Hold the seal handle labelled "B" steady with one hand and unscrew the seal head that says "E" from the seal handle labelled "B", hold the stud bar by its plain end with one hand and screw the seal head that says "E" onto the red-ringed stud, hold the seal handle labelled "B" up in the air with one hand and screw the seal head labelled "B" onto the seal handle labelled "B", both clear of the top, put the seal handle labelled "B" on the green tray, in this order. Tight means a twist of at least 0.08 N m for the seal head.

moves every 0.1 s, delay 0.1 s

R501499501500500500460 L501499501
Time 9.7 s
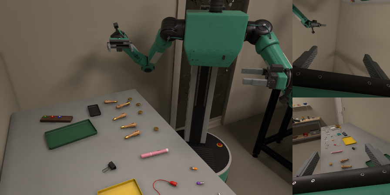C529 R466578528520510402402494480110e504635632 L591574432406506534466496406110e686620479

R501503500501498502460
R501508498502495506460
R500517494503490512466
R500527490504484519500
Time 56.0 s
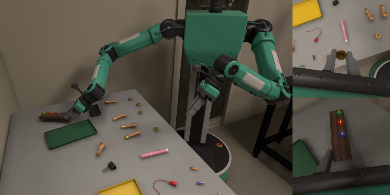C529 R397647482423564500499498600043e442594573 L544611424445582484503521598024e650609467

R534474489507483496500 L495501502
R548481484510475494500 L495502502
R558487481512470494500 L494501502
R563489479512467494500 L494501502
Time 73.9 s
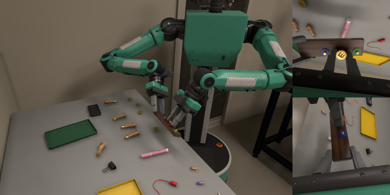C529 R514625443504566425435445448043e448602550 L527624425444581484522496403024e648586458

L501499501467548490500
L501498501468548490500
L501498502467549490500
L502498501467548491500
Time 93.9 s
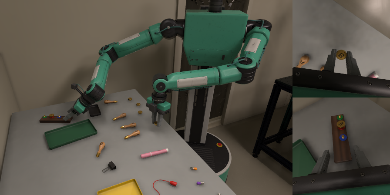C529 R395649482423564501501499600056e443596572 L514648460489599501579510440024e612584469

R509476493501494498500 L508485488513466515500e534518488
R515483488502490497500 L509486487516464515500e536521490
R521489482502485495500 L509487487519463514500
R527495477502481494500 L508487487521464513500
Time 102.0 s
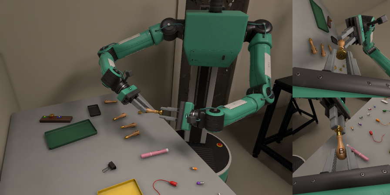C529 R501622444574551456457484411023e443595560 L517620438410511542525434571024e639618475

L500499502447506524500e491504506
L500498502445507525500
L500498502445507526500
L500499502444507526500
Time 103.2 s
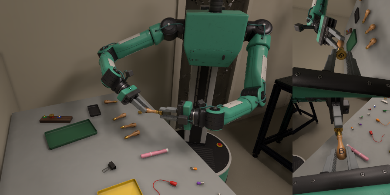C529 R501622444574551456458484411023e443595560 L517620438408511538501597475024e634625482

L500498502445507526500
L500498502444507526500
L500498502444507526500
L501498503444507526500
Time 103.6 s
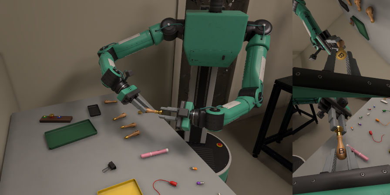C529 R501622444574551455457484411023e443595560 L517620438408509539467535413024e632626484

L500498503444507526500
L500498503444508526500
L500499503444508526500e488496502
L500499502444508526500
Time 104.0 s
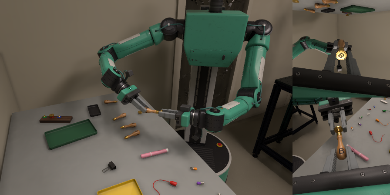C529 R501622444574551455457484411023e443595560 L516620438409508540462450422024e630626485

L500499502444508526500
L501499502448507524500
L503498501466504515500
L504498501486502506500
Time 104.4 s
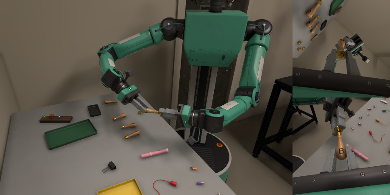C529 R501622444574550456457484411023e443595560 L517620438410508542476409467024e629625485

L504498500
hold
hold
L502499501
L502499501500500500510
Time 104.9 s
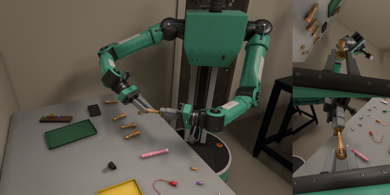C529 R501622444574550456457484411023e443595560 L517620438410508542477408469024e629625485

L502499501500500500508
hold
hold
L502498501503500499500
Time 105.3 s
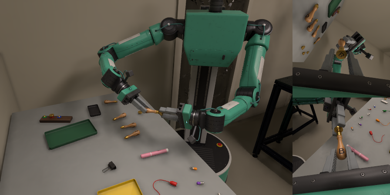C529 R501622444574551456458484411023e443595560 L517620438410509542477408469032e629625485

L501498501521498491500
L501499501540495481500e498500500
L501499501550494476500
L501499501552494476500
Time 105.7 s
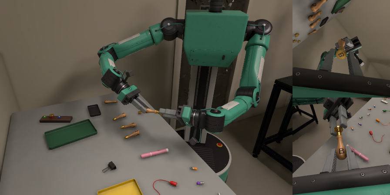C529 R501622444574551456457484411023e443595560 L517620438409508542462439430032e629626485

L501499501552495476500
L501499501553495475500
L501498501552494475500
L502499501553494475500
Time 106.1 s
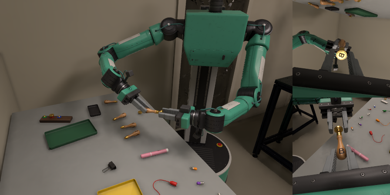C529 R501622444574551456458484411023e443595560 L517620438409509541463528411032e631625483

L502499501552494476500e500498498
L501499501553495476500
L500499502552495476500
L501499501552495475500
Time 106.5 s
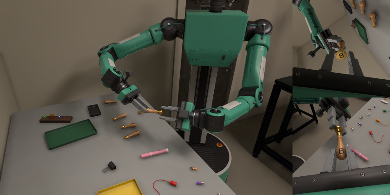C529 R501622444574551456458484411023e443595560 L517620438409508541485585449032e632624482

L502498501553495475500
L502499501553494475500e501497496
L501499501552494476500
L501499501553495476500
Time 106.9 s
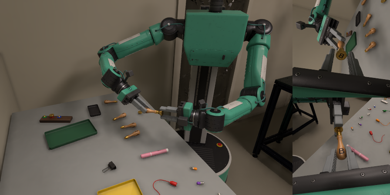C529 R501622444574551456458484411023e443595560 L517620438409509541523592531032e634624481

L501498501552495476500
L502498501553495475500
L502498501552495476500
L502499500553494476500e501497496
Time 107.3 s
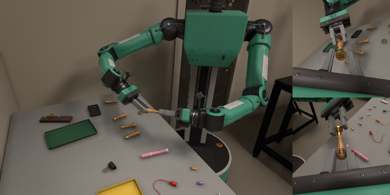C529 R501622444574551456458484411023e443595560 L517620438409509541542534585032e636622479

L501499501553494475500
L501499502552495476500
L501498501552495476500
L502499500549495477482
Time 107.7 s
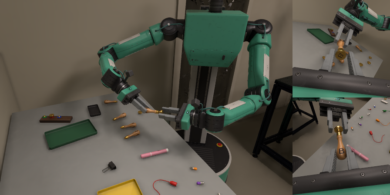C529 R501622444574551456458484411023e443595560 L517620439409509541535462586032e638620477

L502499500531497485500
L501499502513499495500
hold
L501499502496500502500
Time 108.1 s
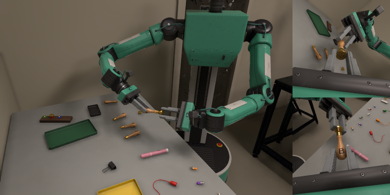C529 R501622444574551456458484411023e443595560 L517620438409508541526436572024e639619476

L501498501478502510500e493502504
L501499501460504518500
L501499502450505523500
L501499502447506525500
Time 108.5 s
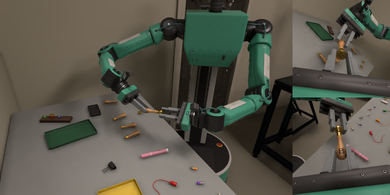C529 R501622444574551456458484411023e443595560 L517620438409509541539482590024e638621477

L502498501446506525500
L501498501448506524500
L501499502448506524500e491504506
L501498502447506525500
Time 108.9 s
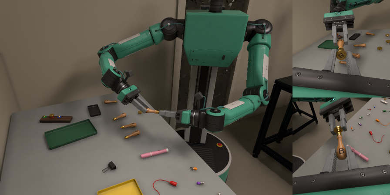C529 R501622444574550455457484411023e443595560 L517620438409509541538561570024e635622479

L501499501447506525500
L501498501448506525500
L502498501448505525500
L502498501447505525500
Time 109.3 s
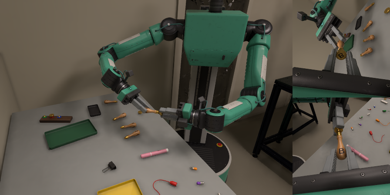C529 R501622444574551456458484411023e443595560 L517620438409509541507600494024e634624481

L501498501447505525500
L501498501447506525500e491502505
L501498501448506525500
L501498502448506526500
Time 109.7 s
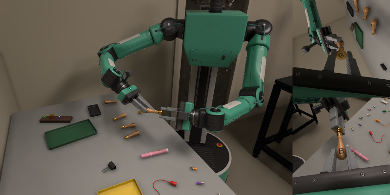C529 R501622444574550455457484411023e443595560 L517620438409510540475565428024e632625483

L502498502448506526500
L502498502447506525500
L502498501447507525500
L501498501448507524500
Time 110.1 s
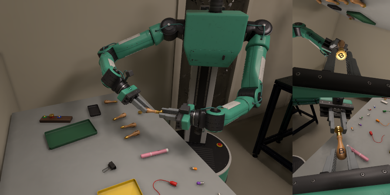C529 R501622444574550455457484411023e443595560 L517620438409509541458486410024e631626484

L501499501447506525500e492499503
L502499502447506525500
L502499502447506525500
L502498501450505523500
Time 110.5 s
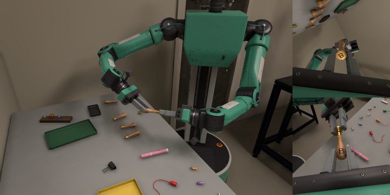C529 R501622444574550456458484411023e443595560 L517620438409509541468423445024e629626485

L501498501469503514500
L501498501487502506500
hold
hold
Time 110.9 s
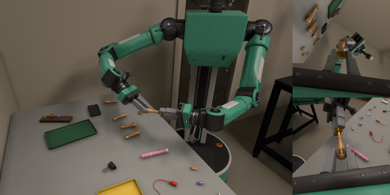C529 R501622444574550456458484411023e443595560 L517620438409509541477408470024e629626485

L502499501501500500510
L502499501501500500508
hold
hold
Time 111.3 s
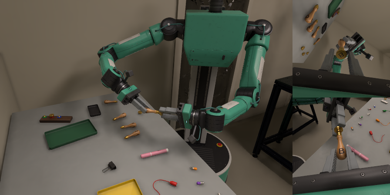C529 R501622444574551456457484411023e443595560 L517620438409509541477408469032e629626485

L501499501503499499500
L501499501521498491500
L501499501540496482500e498498499
L501498501551495477500
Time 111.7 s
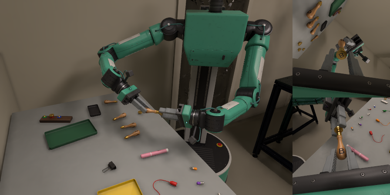C529 R501622444574551456457484411023e443595560 L517620438409508541465431437032e629626485

L501499502553494476500
L501498501553494476500
L502499501553495476500
L502499500553495476500e499497498
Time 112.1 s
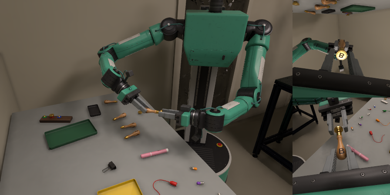C529 R501622444574551456458484411023e443595560 L517620438409508541459497409032e631626484

L501499501553495475500
L501498501553495476500
L501499501553494476500
L502499501553494476500
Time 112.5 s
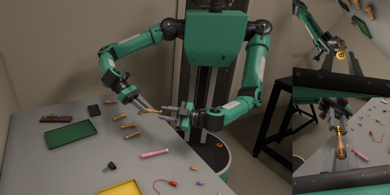C529 R501622444574551456457484411023e443595560 L517620438409508540478573436032e632625483

L501498501553495476500
L501498501553495476500e500496496
L501499501553495475500
L502499501553495476500
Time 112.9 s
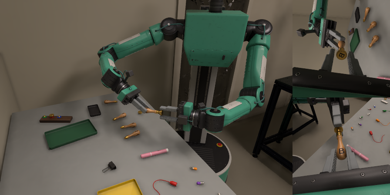C529 R501622444574551456458484411023e443595560 L517620438409509540512599506032e634624481

L502498501553495476500
L501499501553495476500
L501499501553495476500e500496496
L502499501553495476500
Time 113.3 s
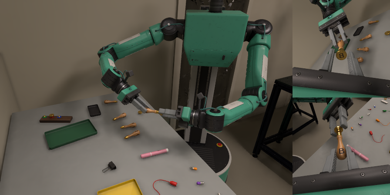C529 R501622444574551456457484411023e443595560 L517620438409508540539550577032e635623480

L502499501553495476500
L502498501553495475500
L501499501553495475500
L501498501553495476500e500494496
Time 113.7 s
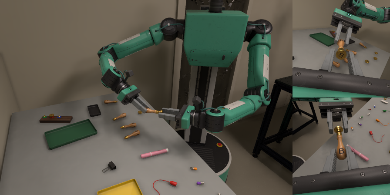C529 R501622444574551456458484411023e443595560 L517620438409509541538479590032e638621477

L501499501550495478482
L501499501532497486500
L502499501512499494500
hold
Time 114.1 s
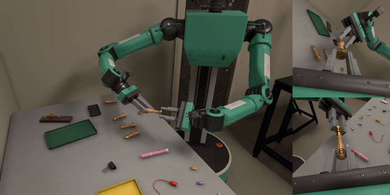C529 R501622444574550456457484411023e443595560 L517620438409509541525433570024e639620476

L502499501496500502500
L501499501479502510500
L501499501459504518500
L501499501449505523500
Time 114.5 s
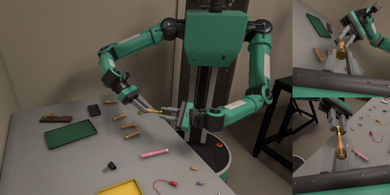C529 R501622444574551456458484411023e443595560 L517620438409509541534459585024e638620477

L501499501447505524500
L501498501447505525500
L502498501446505525500e491505507
L501498501447505525500
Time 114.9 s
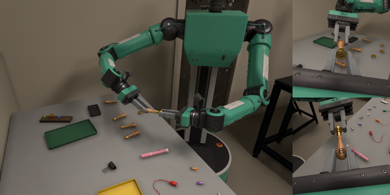C529 R501622444574550456458484411023e443595560 L517620438409509540539550577024e636622479

L501499501446505525500
L501498501447505525500
L502498501446505525500
L502498501447505524500
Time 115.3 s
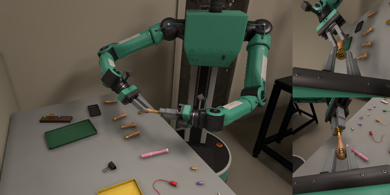C529 R501622444574550456458484411023e443595560 L517620438409509540520595523024e634624481

L501498501447505525500
L501498501447506525500e491502505
L501498501448506525500
L502498501448506525500
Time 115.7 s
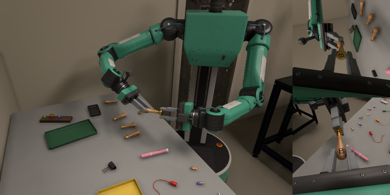C529 R501622444574550455457484411023e443595560 L517620438409509540487585450024e632625483

L502498501447506525500
L502498501446506525500
L502498501446506525500
L502498502447506525500
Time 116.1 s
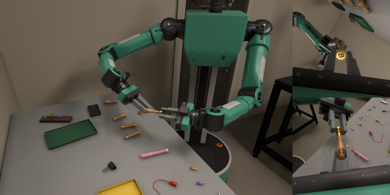C529 R501622444574550455457484411023e443595560 L517620438409509540461508408024e631626484

L502498502447506525500e492501504
L502498501447506525500
L501499501447506524500
L501499501446506524500
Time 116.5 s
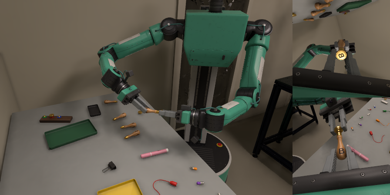C529 R501622444574550456457484411023e443595560 L517620438409508540463439430024e630626485

L502498501450505523500
L502498501467503515500
hold
hold
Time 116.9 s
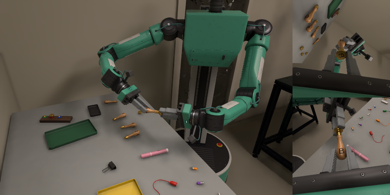C529 R501622444574550456458484411023e443595560 L517620438409509540477408469024e629626485

hold
L502499501500500501510
L502499501500500501508
hold
hold
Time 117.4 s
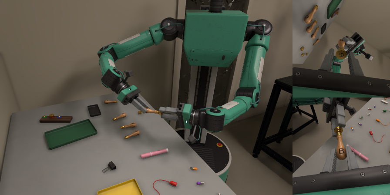C529 R501622444574551456457484411023e443595560 L517620438409508540478408469032e629627485

L501499501511499495500
L501498501532497485500e497497499
L501498501548496478500
L501499501554495476500
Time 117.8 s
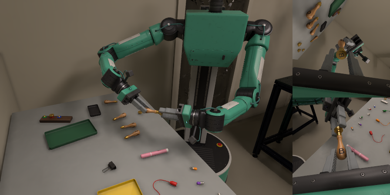C529 R501622444574551456458484411023e443595560 L517620439409509541465432436032e629626485

L501499501553494476500
L501499501554494475500
L501499501554495475500
L501499501554495476500e499498498
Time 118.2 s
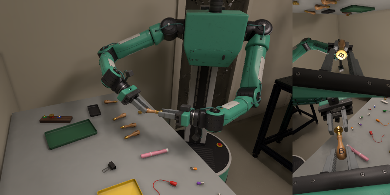C529 R501622444574551456457484411023e443595560 L517620438409509540460500409032e631625484

L501499501553494476500
L501499501555494475500
L502498501554495475500
L502498501554495476500
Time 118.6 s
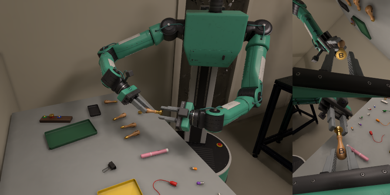C529 R501622444574551456457484411023e443595560 L517620439409509541483581444032e632625483

L501499501554494476500e500497498
L501499501554494476500
L501499502554495475500
L502499501554495475500
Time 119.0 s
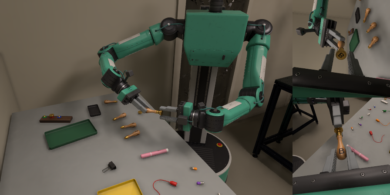C529 R501622444574551456458484411023e443595560 L516620439409508540513599509032e634624481

L502499500553495476500
L501499501553495476500e501496496
L501498501554495475500
L501498501555495475500
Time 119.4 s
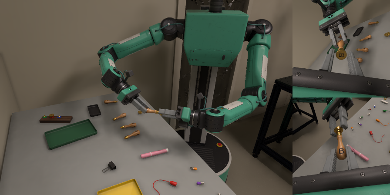C529 R501622444574551456457484411023e443595560 L516620439409509541540546579032e635623480

L502498501554494475500
L502499501554494476500e502496496
L502499501554495476500
L501499501554495476500
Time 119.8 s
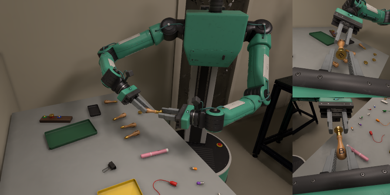C529 R501622444574551456458484411023e443595560 L517620438409508540537474589032e638621478

L501499501543496480482
L502499501522498490500
L502498501506500498500
hold
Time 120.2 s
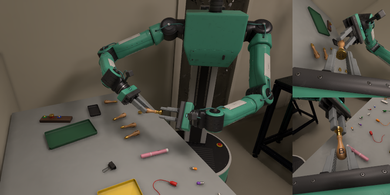C529 R501622444574551456457484411023e443595560 L517620438409508540523428566024e639619476

L501498501488501505500
L501499501467503515500
L501499501452505522500e491505507
L502499501447505524500
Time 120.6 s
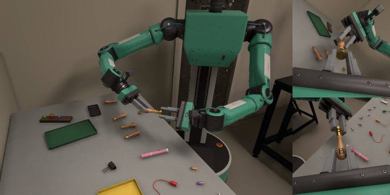C529 R501622444574550456457484411023e443595560 L517620438409508540532454583024e637621477

L502498501447505525500
L501498501446506525500
L501499501446506525500
L501499502445505525500
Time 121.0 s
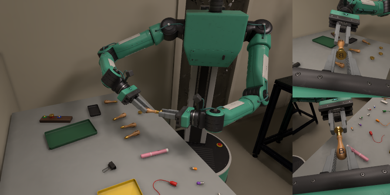C529 R501622444574550455457484411023e443595560 L517620438409509541541536584024e635622479

L502499502446505525500e492504506
L502498501446505525500
L501498501446506525500
L501499501447505524500
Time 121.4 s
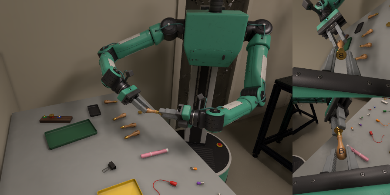C529 R501622444574550456458484411023e443595560 L517620439409509540521594528024e633624481

L501498501446505525500
L501498501446505525500
L501498501446506525500e492501504
L501498501446506525500
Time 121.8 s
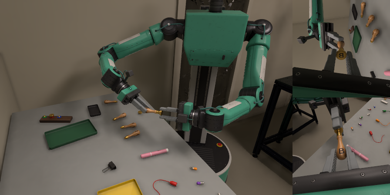C529 R501622444574550456457484411023e443595560 L516620438409509540488587452024e632625483

L501498501446506525500
L501498502446506525500
L502498502446506526500
L502498502447507525500
